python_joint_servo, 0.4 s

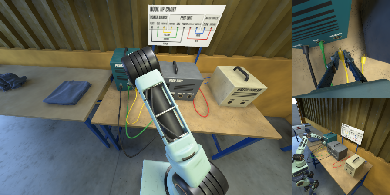R joints -42 48 -21 79 13 35 11, 645 295 86, 35 5 -93, 16 -99 1, 18. Torso joints 345. Base. Camera 0 143 662, 69 7 -72, 10 -100 0
arm.servo_j([-0.726, 0.839, -0.364, 1.386, 0.233, 0.618, 0.196])
arm.gripper.move(0.018)
torso.move(0.345)
base.move(0.000, 0.000, 0.000)

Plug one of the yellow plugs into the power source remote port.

arm.servo_j([-0.669, 0.937, -0.338, 1.220, 0.246, 0.696, 0.185])
arm.gripper.move(0.000)
